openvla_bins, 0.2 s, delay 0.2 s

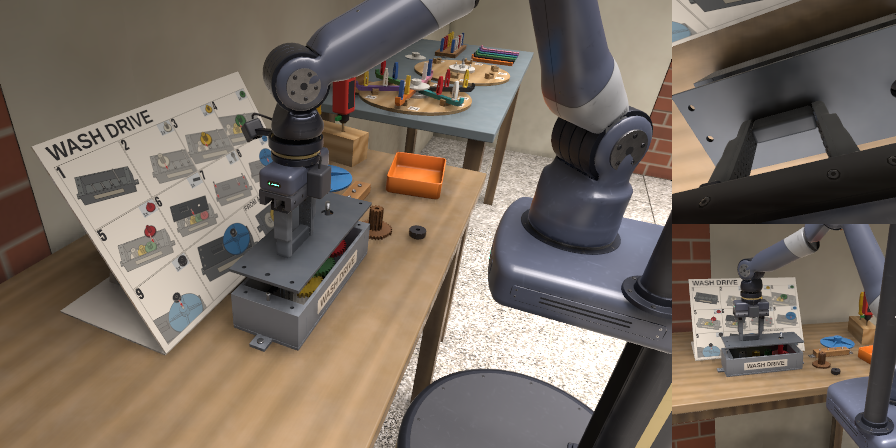R -57 18 698, -4 86 51, 41 -45 79, 55. Base. Camera 493, 4 -86 -51

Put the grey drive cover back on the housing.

128 134 131 128 128 128 106 128 128 128
